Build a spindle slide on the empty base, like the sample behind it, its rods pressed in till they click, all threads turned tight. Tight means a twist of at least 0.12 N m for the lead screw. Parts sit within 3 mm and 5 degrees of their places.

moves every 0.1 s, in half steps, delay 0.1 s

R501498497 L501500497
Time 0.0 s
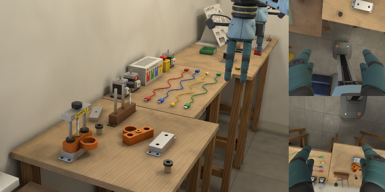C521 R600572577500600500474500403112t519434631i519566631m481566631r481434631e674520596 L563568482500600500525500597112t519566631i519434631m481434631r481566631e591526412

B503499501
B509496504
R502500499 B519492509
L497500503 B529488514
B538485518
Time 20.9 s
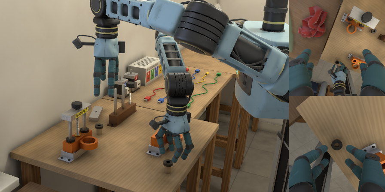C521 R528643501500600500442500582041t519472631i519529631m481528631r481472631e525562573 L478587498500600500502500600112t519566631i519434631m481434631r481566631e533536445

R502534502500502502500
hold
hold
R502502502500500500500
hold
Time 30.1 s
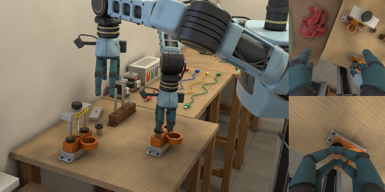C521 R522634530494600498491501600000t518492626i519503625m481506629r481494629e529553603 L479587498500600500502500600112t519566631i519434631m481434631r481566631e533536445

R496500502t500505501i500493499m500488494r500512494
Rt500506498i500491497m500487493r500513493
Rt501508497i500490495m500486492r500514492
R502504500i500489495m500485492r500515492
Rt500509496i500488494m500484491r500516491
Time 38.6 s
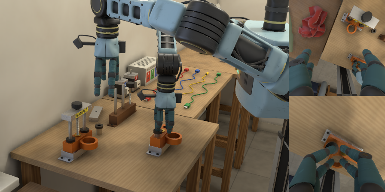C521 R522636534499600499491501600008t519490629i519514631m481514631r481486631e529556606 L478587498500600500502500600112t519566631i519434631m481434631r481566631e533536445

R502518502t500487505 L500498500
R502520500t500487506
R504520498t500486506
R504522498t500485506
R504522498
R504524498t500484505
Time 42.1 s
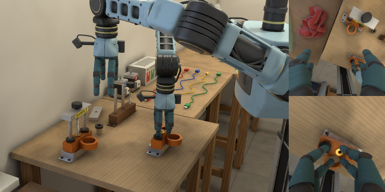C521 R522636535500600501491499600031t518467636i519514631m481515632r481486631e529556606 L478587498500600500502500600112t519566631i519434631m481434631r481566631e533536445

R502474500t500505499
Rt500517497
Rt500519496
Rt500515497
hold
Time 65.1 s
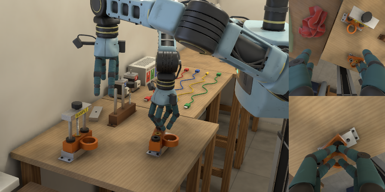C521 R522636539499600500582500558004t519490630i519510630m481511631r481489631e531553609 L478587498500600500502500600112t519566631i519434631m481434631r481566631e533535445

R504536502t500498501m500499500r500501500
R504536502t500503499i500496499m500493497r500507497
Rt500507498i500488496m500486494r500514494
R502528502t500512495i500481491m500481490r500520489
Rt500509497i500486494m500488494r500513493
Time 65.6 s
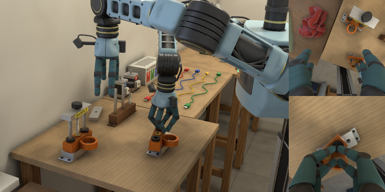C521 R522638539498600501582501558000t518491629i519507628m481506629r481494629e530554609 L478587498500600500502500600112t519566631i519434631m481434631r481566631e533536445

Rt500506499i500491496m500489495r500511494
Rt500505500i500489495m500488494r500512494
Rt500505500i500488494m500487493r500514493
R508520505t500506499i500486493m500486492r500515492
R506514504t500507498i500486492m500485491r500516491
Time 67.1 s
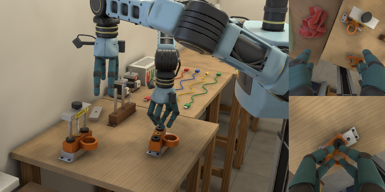C521 R521633538500600500582500558010t518487631i519513631m481513631r481487631e531552609 L478587498500600500502500600112t519566631i519434631m481434631r481566631e533535445

Ri500499500m500499500
hold
Rr500501500
hold
R502498500500502500500t500494501i500506500m500506500r500494500
R502498498500508500500t500482500i500518500m500518500r500482500
R504500496500518500500t500471500i500529500m500529500r500471500
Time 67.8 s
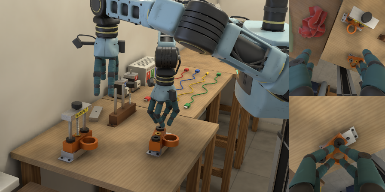C521 R521632538501600500582499557020t518482632i519518631m481518631r481482632e532551609 L478587498500600500502500600112t519566631i519434631m481434631r481566631e533535445

R506500494500530500500t500464500i500536500m500536500r500464500
R505500492500540500500t500470499i500532499m500532499r500468499
R507500489500546500500t500482499i500521499m500521499r500479499
R507500488500548500500
R507500488500550502500
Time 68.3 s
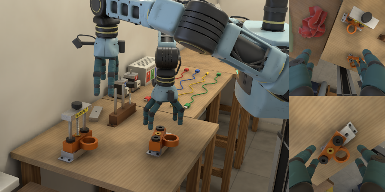C521 R522632536501600500594499534098t518443631i519557631m481557631r481444632e531551608 L478587498500600500502500600112t519566631i519434631m481434631r481566631e533535445

R507500488500550502500
R507500489500550500500
R507500489500550500500
R507500489500550500500e497492486
R507500488500548500500
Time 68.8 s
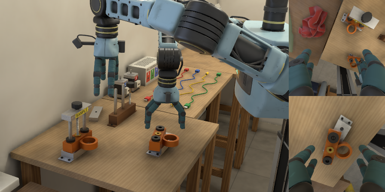C521 R523632534500600500600500500099t518442631i519558631m481558631r481442631e530550605 L478587498500600500502500600112t519566631i519434631m481434631r481566631e533535445

R505500490500542500500
R505498492500534500500
R504498496500522500500
hold
hold
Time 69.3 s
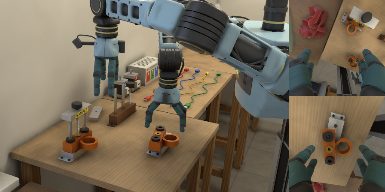C521 R523632533500600500598500478099t518442631i519558631m481558631r481442631e530549603 L478587498500600500502500600112t519566631i519434631m481434631r481566631e533535445

hold
hold
R504512500
R504526500
R504548500
R502562502
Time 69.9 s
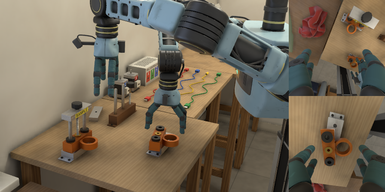C521 R524635532500600500598500478099t518442631i519558631m481558631r481442631e529551603 L478587498500600500502500600112t519566631i519434631m481434631r481566631e533535445

R502562502
R502550502
R504530500
R504514500
hold
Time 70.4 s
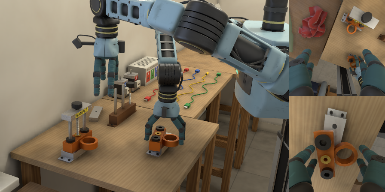C521 R524644532501600500598500478099t518442631i519558631m481558631r481442631e528556601 L478587498500600500502500600112t519566631i519434631m481434631r481566631e533535445

hold
hold
Rt500506500i500495500m500494500r500505500
Rt500504501i500495501m500495501r500505501
Rt500517502i500474502m500474502r500526502
Rt500505500i500496500m500496500r500504500
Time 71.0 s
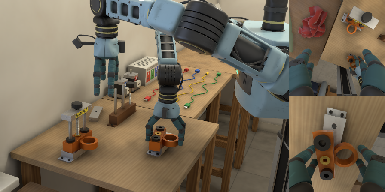C521 R524644532500600500598500478085t518449632i519550632m481550632r481450633e528556601 L478587498500600500502500600112t519566631i519434631m481434631r481566631e533535445

Ri500500499m500499499r500496499
Rt500509500i500486500m500485500r500515500
Rt500526498i500459494m500459494r500541494
Rt500540493i500440481m500440481r500560482
Rt500537494i500445483m500444483r500555484
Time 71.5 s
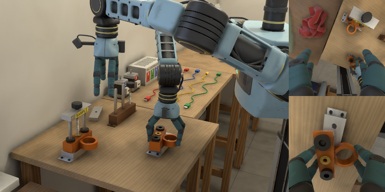C521 R524645532500600500598500478077t518453631i519546632m481546632r481454632e528556601 L478587498500600500502500600112t519566631i519434631m481434631r481566631e533535445

R502494502500504500500t500532495i500451487m500450487r500549488
R504488504500512502500t500527497i500458491m500457491r500541492
R513488511500522502500t500523499i500463494m500463494r500536495
R521490521500530502500t500520500i500468496m500467496r500531497
R524494524500530500500t500518500i500471497m500470497r500528498
R522494523500526500500t500517500i500472497m500471497r500527498
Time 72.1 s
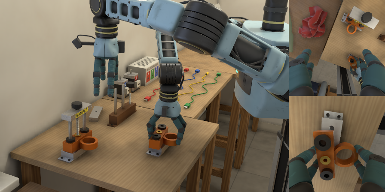C521 R525644534500600500594500467078t518453631i519546632m481547632r481453632e529555603 L478587498500600500502500600112t519566631i519434631m481434631r481566631e533535445

R513494515500518500500t500520499i500468496m500467496r500531497
Rt500522499i500466495m500465495r500533496
R504496502r500534496
hold
Rr500533496
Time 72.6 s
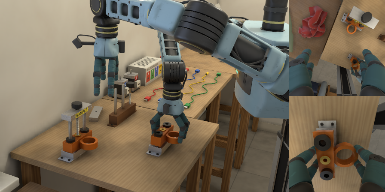C521 R527643537500600500590500457078t518453631i519546632m481547632r481453632e529554605 L478587498500600500502500600112t519566631i519434631m481434631r481566631e533535445

hold
R502498502
R502500504
R502502504502500502500
R502504502
R502504502
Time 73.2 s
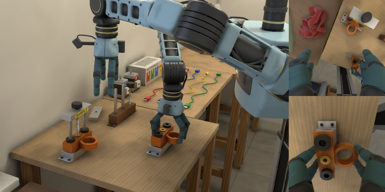C521 R527644537500600501590500457078t518453631i519546632m481547632r481453632e529555605 L478587498500600500502500600112t519566631i519434631m481434631r481566631e533535445

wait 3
R502500500t500511501i500483500m500483500r500517500
R502498500t500501500i500501500m500501500r500501500
R502492500t500498500i500502500m500502500r500498500
R502482500t500496500i500504500m500504500r500496500
R504466500t500492500i500506500m500506500r500493500e506478506
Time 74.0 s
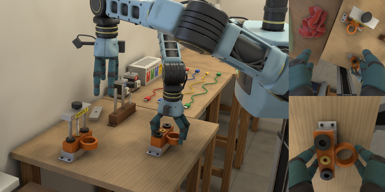C521 R527644537500600501590500457082t518451631i519549632m481549632r481451632e529554605 L478587498500600500502500600112t519566631i519434631m481434631r481566631e533535445

R502454500i500508499m500508499r500492499e509472509
R502454500i500506499m500505499r500495499e509474509
R502462500i500503499e507484508
Re504490506
R502488500
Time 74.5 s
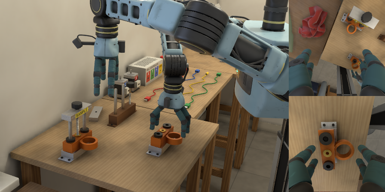C521 R527637537500600501590501457097t518444631i519556631m481556631r481444631e531550606 L478587498500600500502500600112t519566631i519434631m481434631r481566631e533535445

hold
hold
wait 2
Rt500498500i500502500m500502500r500498500
Rt500495500i500505500m500505500r500495500
Rt500493500i500508500m500508500r500492500
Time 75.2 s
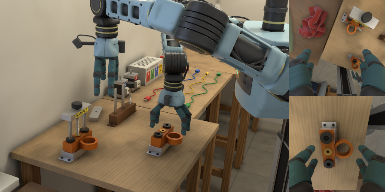C521 R527636537500600501590501457101t518441631i519558631m481558631r481442631e531550606 L478587498500600500502500600112t519566631i519434631m481434631r481566631e533536445

Rt500493500i500508500m500508500r500492500
hold
hold
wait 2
R494496506498496500500t500506500i500494500m500494500r500506500
R485492515498492500500t500512500i500488500m500488500r500512500
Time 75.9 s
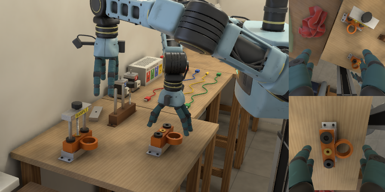C521 R527636537500600501591501457112t518434631i519566631m481566631r481434631e531550607 L478587498500600500502500600112t519566631i519434631m481434631r481566631e533536445

R468482530500484500500
R451472545500476500500t500510499i500489499m500489499r500510499
R432462559500468500500t500510499i500489499m500489499r500510499
R420456569500462500500t500511496i500489497m500489497r500511499
R411452578500458500500t500512489i500488490m500488490r500512492
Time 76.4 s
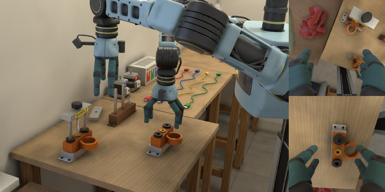C521 R519631544500600500596500471081t518452631i519549631m481549631r481450631e535549615 L478587498500600500502500600112t519566631i519434631m481434631r481566631e533536445

R409452580500456500500t500517482i500484484m500484484r500514486
R409450580500456500500t500514485i500484484m500484484r500516483
R407450580502454502500t500511489i500488487m500488487r500513486
R407450580502454502500t500509494i500491491m500491491r500510490
R407450580502454502500t500507497i500492495m500492495r500508494e511494511
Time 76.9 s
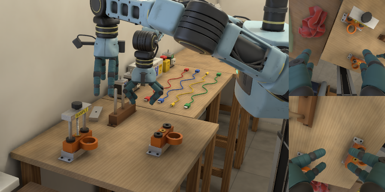C521 R500622560501600500600499500039t519473611i519528613m481528613r481471614e540550624 L478587498500600500502500600112t519566631i519434631m481434631r481566631e533536445

R409450580500456502500t500503499i500498498m500498498r500507497
R413454576500458502500t500502499i500497499m500497499r500502498
R426478565500464502500i500499499m500499499r500501499
R443506550502472502500t500503499i500496498m500496498r500503498
R466528530502482502500t500501500i500499500m500499500r500501500
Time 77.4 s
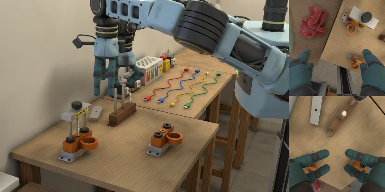C521 R483614575501600499596500528028t519479609i519523609m481523609r481477609e541550625 L478587499500600500502500600112t519566631i519434631m481434631r481566631e533535445

R483534515i500499500m500499500r500501500
R496526504
Rt500499500
hold
hold
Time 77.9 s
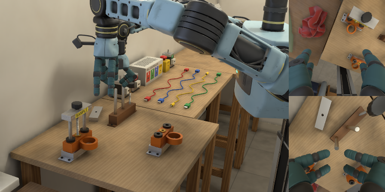C521 R480619578500600500594500534026t519479609i519521609m481521609r481479609e540552624 L478587499500600500502500600112t519566631i519434631m481434631r481566631e533535445

hold
R502510498
R502524498
R502548496
R502570496500498500500
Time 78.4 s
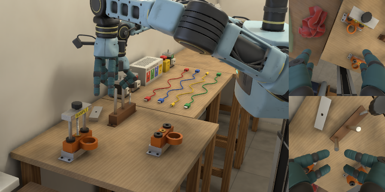C521 R479622578500600500594500534027t519479609i519521609m481521609r481479609e540553624 L478587498500600500502500600112t519566631i519434631m481434631r481566631e533535445

R502584498
R502588500
R502574500500500500500
R504554500
R504532498
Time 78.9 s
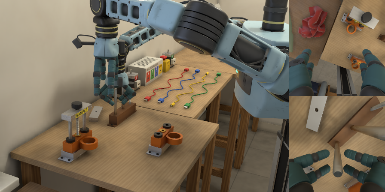C521 R479638578501600500594499534027t519479609i519521609m481521609r481479609e537560623 L478587499500600500502500600112t519566631i519434631m481434631r481566631e533535445

hold
hold
R502500500
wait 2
Rt500505500i500495500m500495500r500505500
hold
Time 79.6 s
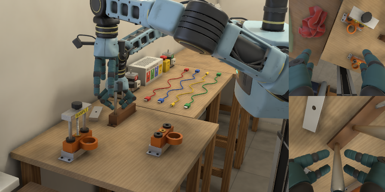C521 R479640578500600500594500534025t519480609i519521609m481521609r481479609e537561622 L478587498500600500502500600112t519566631i519434631m481434631r481566631e533535445

Rt500505500i500495500r500505500
Rt500505500i500495500m500495500r500505500
Rt500505500i500495500m500495500r500505500
Rt500505500i500495500m500495500r500505500
Ri500496500m500495500r500504500
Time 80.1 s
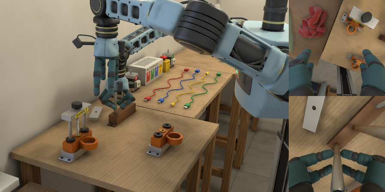C521 R479640578500600500594500534010t519488609i519513609m481513609r481487609e537561622 L478587498500600500502500600112t519566631i519434631m481434631r481566631e533535445

Rt500500499i500498499m500499499r500501499
Rt500502498i500496497m500498498r500502498
Rt500503497i500495496m500498497r500503497
R502492500t500504497i500494496m500496497r500504497
R502480500t500504498
R502458500m500498499r500502499e502476498
R502430498i500495497m500499500e506468502
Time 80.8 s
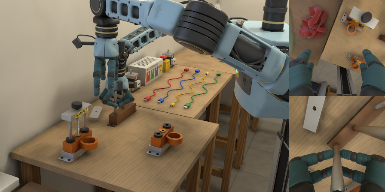C521 R479638578500600500594500534008t519489609i519512608m481508605r481492606e537560623 L478587499500600500502500600112t519566631i519434631m481434631r481566631e533535445

R511412487500502500500e508460501
R528406466500504500500
R546420441500508500500
R565442418502512500500
R576462403502514500500
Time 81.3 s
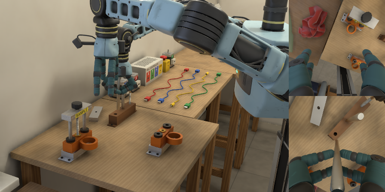C521 R485622571500600500595500531008t519489609i519512609m481508606r481493606e539552623 L478587499500600500502500600112t519566631i519434631m481434631r481566631e533535445

R581474394500516498500
R583478392500516498500
R583480392498516498500
R585480392500516500500e478472447
R585478392498516500500e478472439
